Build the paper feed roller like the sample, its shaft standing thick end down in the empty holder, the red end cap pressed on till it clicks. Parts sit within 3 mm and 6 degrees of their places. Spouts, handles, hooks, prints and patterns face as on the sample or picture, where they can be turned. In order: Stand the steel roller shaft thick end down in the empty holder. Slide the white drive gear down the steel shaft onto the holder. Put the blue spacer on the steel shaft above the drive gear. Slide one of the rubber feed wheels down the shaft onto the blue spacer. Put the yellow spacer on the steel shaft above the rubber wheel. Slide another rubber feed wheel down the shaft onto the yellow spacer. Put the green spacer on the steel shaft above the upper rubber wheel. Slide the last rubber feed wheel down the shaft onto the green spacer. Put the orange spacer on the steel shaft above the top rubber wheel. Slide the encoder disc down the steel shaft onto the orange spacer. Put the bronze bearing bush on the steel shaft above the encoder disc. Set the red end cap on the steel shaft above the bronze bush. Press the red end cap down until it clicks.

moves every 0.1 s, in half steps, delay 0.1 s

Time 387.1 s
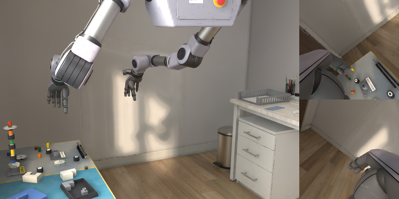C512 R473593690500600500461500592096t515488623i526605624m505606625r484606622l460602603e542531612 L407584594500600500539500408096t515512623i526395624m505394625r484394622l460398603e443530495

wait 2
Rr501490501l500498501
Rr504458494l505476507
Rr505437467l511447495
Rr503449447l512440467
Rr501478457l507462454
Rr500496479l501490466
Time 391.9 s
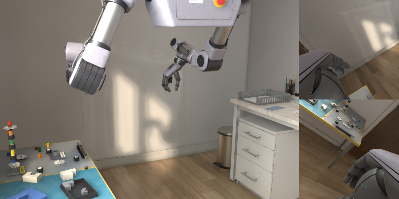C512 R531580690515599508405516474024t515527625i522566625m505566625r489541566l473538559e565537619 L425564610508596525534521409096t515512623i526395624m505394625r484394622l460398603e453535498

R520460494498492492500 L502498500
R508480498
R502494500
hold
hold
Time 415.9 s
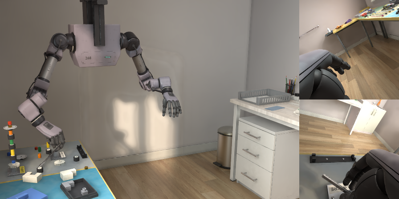C512 R387639622505598519597500474014t515532624i522562625m505562625r489540566l473537560e344594694 L525626715493596474462522590096t515512623i526395624m505394625r484394622l460398603e493597826

R490506460
R490508460
R490512462
R492514468
R494514476
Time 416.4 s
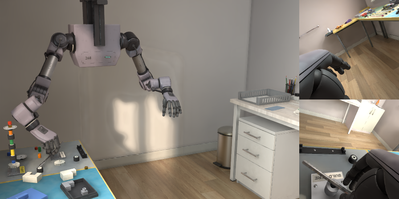C512 R385641613505598520597500474014t515532624i522562625m505562625r489540566l473537560e349589686 L525626715493596474462522590096t515512623i526395624m505394625r484394622l460398603e493597826

R496508488
hold
R500500500
hold
Rt500501500m500498500
R500502500t500504500i500496500m500495500
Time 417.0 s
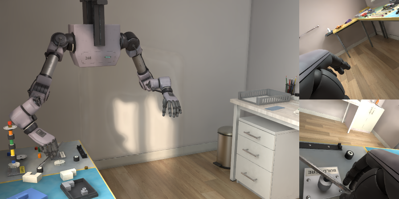C512 R384643609505598519597500474014t515532624i522562625m505562625r489540566l473537560e352587683 L525626715493596474462522590096t515512623i526395624m505394625r484394622l460398603e493597826

Rm500495500
Rt500504500i500496500m500495500
Rt500503500i500496500m500495500
Rt500499500i500496500m500499499
Ri500496500m500500499
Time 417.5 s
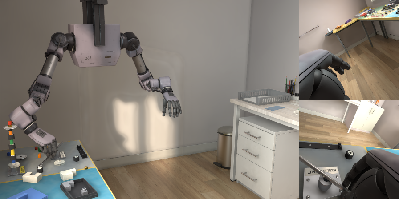C512 R384643609505598519597500474005t515536624i521557625m505556626r489540566l473537560e352587683 L525626715493596474462522590096t515512623i526395624m505394625r484394622l460398603e493597826

Rt500501500i500498500m500498499
Rt500509498i500498499m500495499r500500499l500500499
Rt501515495i500496498m500493497r500500497l500500498
Rt502519493i499493497m500491496l500500497
Rt502517494r500500497
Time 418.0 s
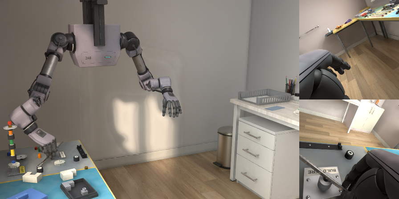C512 R384643609505598519597500474003t515536624i521555625m505554625r489540565l473537559e352587683 L525626715493596474462522590096t515512623i526395624m505394625r484394622l460398603e493597826

Ri499491497r500500497l500500498
Rl500500498
Rr500500497l500500498
hold
Rr500501497l500501498
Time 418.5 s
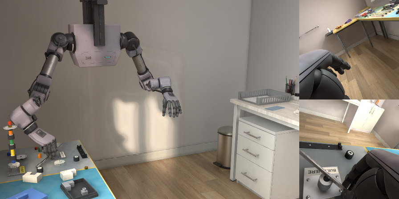C512 R384643609505598519597500474002t515537624i521555625m505554625r489540559l473537555e352587683 L525626715493596474462522590096t515512623i526395624m505394625r484394622l460398603e493597826

hold
hold
R500488500r500501498l500501498
R500476500502502500500
R498470498510510496500
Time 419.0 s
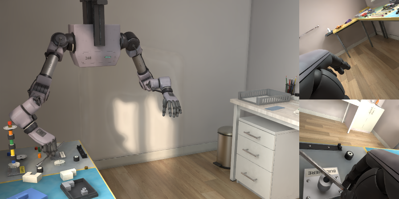C512 R384641609505598520596500474002t515537624i521555625m505554625r488542556l473539552e351587683 L525626715493596474462522590096t515512623i526395624m505394625r484394622l460398603e493597826

R498470496518516492500
R498466496524520490500r500501500l500501499
R498468498524520488500
R498474500516514490500
R498486502510508494500
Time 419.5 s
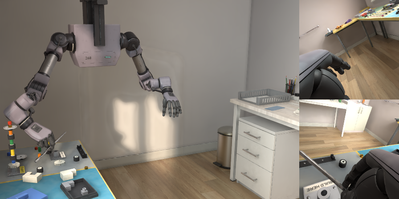C512 R384634609517593534592498460002t515537624i521555625m505554625r488543556l472540551e349584681 L525626715493596474462522590096t515512623i526395624m505394625r484394622l460398603e493597826

R498494502506504498500
hold
hold
hold
R500498500502504498500
R500494502506508496500
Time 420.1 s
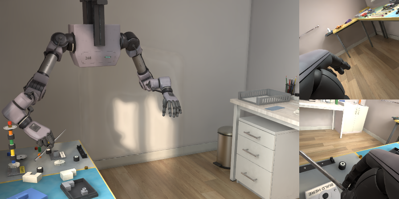C512 R384632610519591537590498457002t515537624i521555625m505554625r488543556l472540551e347583680 L525626715493596474462522590096t515512623i526395624m505394625r484394622l460398603e493597826

R498488504512514492500
R498484504518520488500
R498480502520524486500
R496478502520526484500
R496480504520524480500
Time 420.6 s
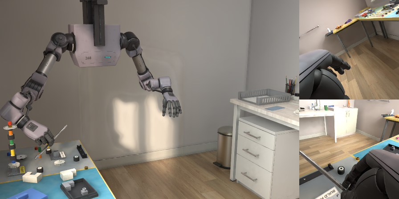C512 R384628611534583544582497443002t515537624i521555625m505554625r488543556l472540551e341583682 L525626715493596474462522590096t515512623i526395624m505394625r484394622l460398603e493597826

R496480504520524480500
R498482504520524480500
R498482506518524478500
R498486506518524476500t502515494m500491495
R498486506518522476500
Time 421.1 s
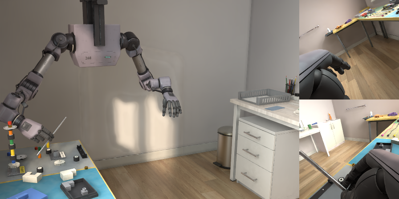C512 R384623612556568548568495427002t515537624i521555625m505554625r488543556l472540551e334583686 L525626715493596474462522590096t515512623i526395624m505394625r484394622l460398603e493597826

R498488506516522474500
R498490508516520474500
R498492512516520474500
R498492512514520472500
R500494514512520470500
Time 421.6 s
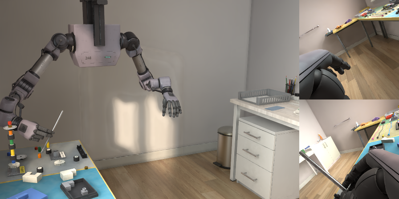C512 R385619614580543542549494413002t515537624i521555625m505553625r488543556l472540551e324584694 L525626715493596474462522590096t515512623i526395624m505394625r484394622l460398603e493597826

R500496514512520470500
R500498516510520470500
R500498516510518470500
R500500516508516470500
R500502514508516472500
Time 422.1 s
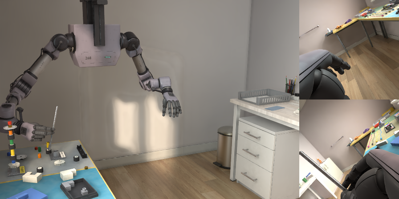C512 R385617617593518531533492406002t515537624i521555625m505553625r488543556l472540551e320585701 L525626715493596474462522590096t515512623i526395624m505394625r484394622l460398603e493597826

R500504512506512478500
R500502508502508486500
hold
R500500500
hold
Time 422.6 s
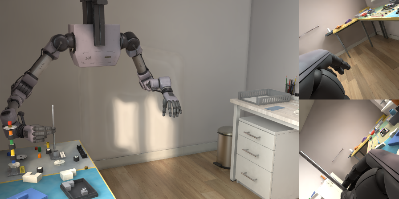C512 R385617620597501522522491403002t515537624i521555625m505553625r488543556l472540551e320588705 L525626715493596474462522590096t515512623i526395624m505394625r484394622l460398603e493597826

hold
R502504500500500496500
R504508500500500492500
R504512500
R502514500498500496500
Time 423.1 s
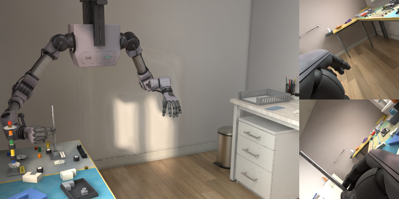C512 R386618620597498522522490403002t515537624i521555625m505553625r488543556l472540551e321588704 L525626715493596474462522590096t515512623i526395624m505394625r484394622l460398603e493597826

R500516500
R500516500500500500500
hold
hold
R500500500
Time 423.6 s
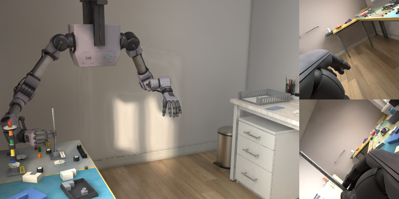C512 R386621620597497522522489403002t515537624i521555625m505553625r488543556l472540551e324590703 L525626715493596474462522590096t515512623i526395624m505394625r484394622l460398603e493597826

hold
R500502500
R500508500
R500516500
R500520500
R500518500
R502510500
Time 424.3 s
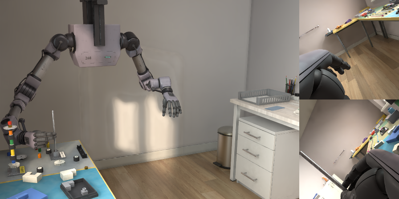C512 R386624620597497522522489403002t515537624i521555625m505553625r488543556l472540551e327591702 L525626715493596474462522590096t515512623i526395624m505394625r484394622l460398603e493597826

hold
hold
hold
R498502500t501508498i500495498m500496498
Rt501500500i500499500m500499500
R498502498t500499500i500501500m500501500
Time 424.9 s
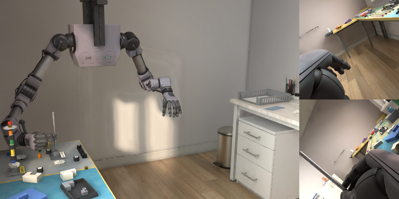C512 R386625620597497522522489403003t516536624i521555625m505553625r488543556l472540551e327591701 L525626715493596474462522590096t515512623i526395624m505394625r484394622l460398603e493597826

R498500500i500501500
R498498500t499500500i500501500m500501500
R494496500t499499500i500501500m500501500
R490490498t500495500i500505500m500506500
R488486496t500492500i501509500m500510500r500498504l500499504
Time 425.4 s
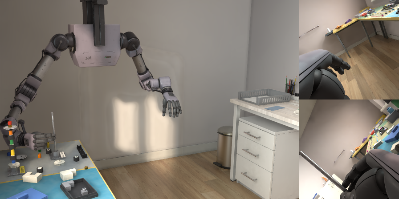C512 R384624619597497522522489403009t515533624i521558626m505556625r488543556l472540551e326590701 L525626715493596474462522590096t515512623i526395624m505394625r484394622l460398603e493597826

R492490498t500489500i501512500m500513500r500497506l500499505
Rt500489500i501512500m500513500r500497507l500499505
R500500500t500488500i501511500m500512500r500499506l500499504
Rt500488500i501511500m500511500l500499504
Rt500488500i501511500m500511500
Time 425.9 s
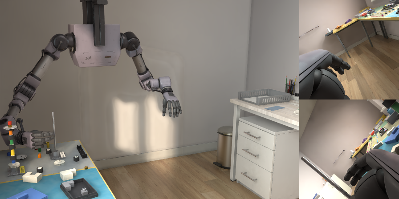C512 R383623619597497522522489403045t515516624i523576626m505576625r489540565l473538558e325590701 L525626715493596474462522590096t515512623i526395624m505394625r484394622l460398603e493597826

Rt500491500i501509500m500509500r500500501
Rt500496500
hold
hold
hold
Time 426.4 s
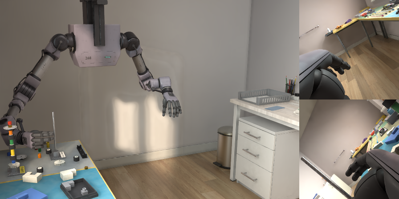C512 R383623619597497522522489403061t515509624i524585626m505585625r489540566l473538559e325590701 L525626715493596474462522590096t515512623i526395624m505394625r484394622l460398603e493597826

hold
hold
hold
hold
hold
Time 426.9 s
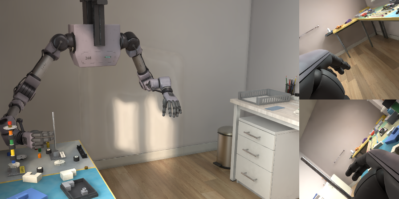C512 R383623619597497522522489403061t515509624i524585626m505585625r489540566l473538559e325590701 L525626715493596474462522590096t515512623i526395624m505394625r484394622l460398603e493597826

hold
hold
R496496500498500504500
R492492498498502508500
R490488498496504518500
R494486498496506528500
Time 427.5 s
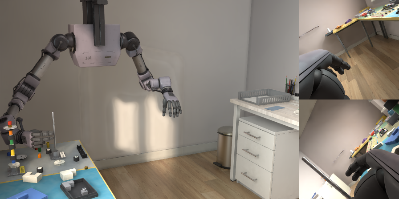C512 R382622619598502521521489403061t515509624i524585626m505585625r489540566l473538559e322588703 L525626715493596474462522590096t515512623i526395624m505394625r484394622l460398603e493597826

R494482498494508534500
R494478496494510536500
R492474494494510536500
R492474492494510536500
R494474490496510536500
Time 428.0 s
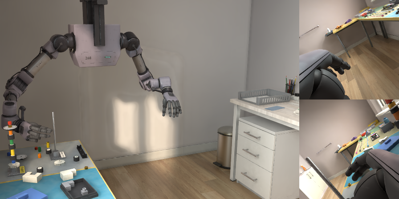C512 R381619618594530514518490402061t515509624i524585626m505585625r489540566l473538559e310582708 L525626715493596474462522590096t515512623i526395624m505394625r484394622l460398603e493597826

R494472488496510536500
R496470486496510536500
R496472484496510536500
R496474480496512536500
R498476478496512538500
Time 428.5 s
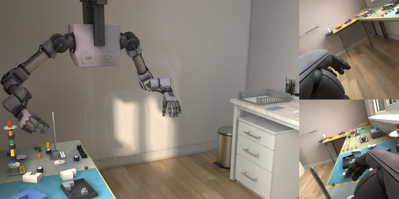C512 R379612614580560505513491401061t515509624i524585626m505585625r489540566l473538559e304577711 L525626715493596474462522590096t515512623i526395624m505394625r484394622l460398603e493597826

R500478474498512538500
R500480472498512536500
R500484470500514536500
R504488470500514536500
R508492468500514538500
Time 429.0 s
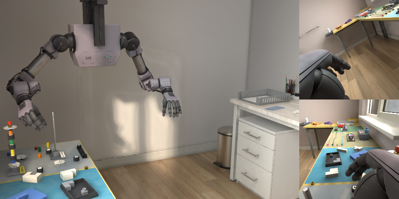C512 R377608607556582496504493400061t515509624i524585626m505585625r489540566l473538559e314585707 L525626715493596474462522590096t515512623i526395624m505394625r484394622l460398603e493597826

R512500466502514536500
R514506466504514536500
R518512466504516536500
R524522466504516536500
R530532468506518534500
